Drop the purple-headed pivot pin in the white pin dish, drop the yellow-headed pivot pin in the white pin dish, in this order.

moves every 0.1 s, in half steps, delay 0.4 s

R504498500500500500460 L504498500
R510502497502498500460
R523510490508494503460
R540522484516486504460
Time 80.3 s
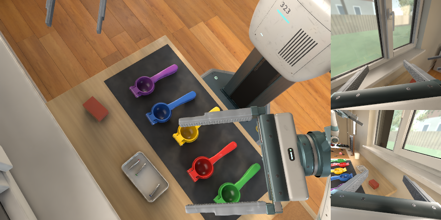C569 R451665369495519402400493504128e512702473 L518609266405530495493495600128e613656228

R555532477521480506460
R565540475527476507464
R569546471531472507500
R569548471534470505500
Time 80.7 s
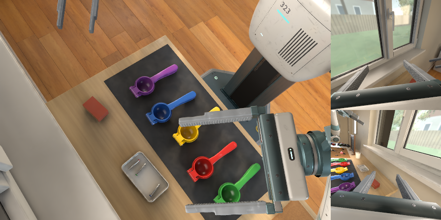C569 R452666369496520402400493503076e512702473 L518609266405530495493495600128e613656228

R567548473536468506500
R563550474535468508500
R561552474535468508500
R559554474533470507500
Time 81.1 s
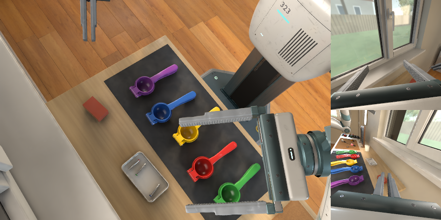C569 R462674364508536407401489487012e509698475 L518609266405530495493495600128e613656228

R557556474533470507500
R555560474535470508500
R553564471535468508500
R547568473533470507500
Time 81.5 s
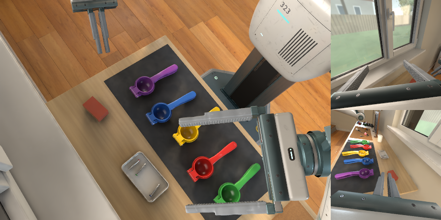C569 R472682359523554419406490467012e503691472 L518609266405530495493495600128e613656228

R541570474531472507500e474510425
R530564479525478507500
R524554484518486504500
R513536489
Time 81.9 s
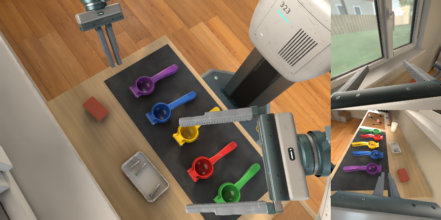C569 R481693355533569436414495450012e496688464 L518609266405530495493495600128e613656228

hold
R504506498
L502498500
hold
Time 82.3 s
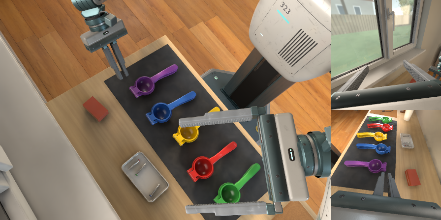C569 R486702352537578450420499440012e493690453 L518609266405530495493495600128e613656228

hold
hold
hold
R504496500500498500500
hold
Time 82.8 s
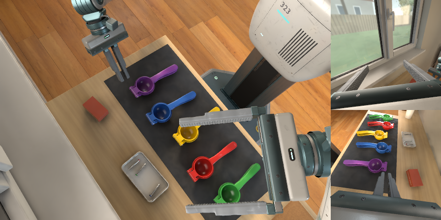C569 R486705351538579451421500439012e493691453 L518609266405530495493495600128e613656228

R504496500
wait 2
R506508499
R511520495
R515532491
R517534490500500502500
R517530490
